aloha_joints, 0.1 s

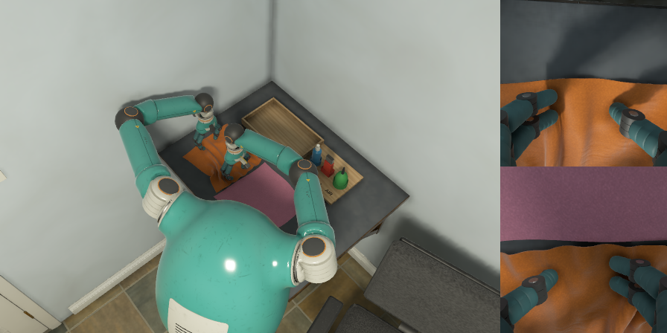R joints 101 0 -76 58 -101 84 104, 430 189 17, -1 1 -100, -90 43 1, 52, tips 0 -35 145, 12 34 146, -12 34 147. L joints 86 75 -82 91 -88 71 10, 514 354 17, -2 1 -100, 90 -43 -2, 52, tips 0 35 146, 12 -34 147, -12 -34 147. Torso joints 433. Base. Camera -445 -296 1550, 50 24 -83, 41 -91 -2
[1.505, 1.314, -1.430, 1.583, -1.543, 1.231, 0.167, 0.41, 0.000, 0.035, 0.146, 0.012, -0.034, 0.147, -0.012, -0.034, 0.147, 1.767, -0.008, -1.323, 1.014, -1.762, 1.462, 1.823, 0.41, 0.000, -0.035, 0.145, 0.012, 0.034, 0.146, -0.012, 0.034, 0.147, 0.433, 0.000, 0.000, 0.000]

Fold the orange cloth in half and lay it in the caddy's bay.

[1.504, 1.312, -1.431, 1.580, -1.543, 1.230, 0.165, 0.39, 0.000, 0.032, 0.146, 0.012, -0.032, 0.147, -0.012, -0.031, 0.147, 1.766, -0.011, -1.324, 1.005, -1.762, 1.460, 1.817, 0.39, 0.000, -0.033, 0.145, 0.012, 0.031, 0.146, -0.012, 0.032, 0.147, 0.433, 0.000, 0.000, 0.000]
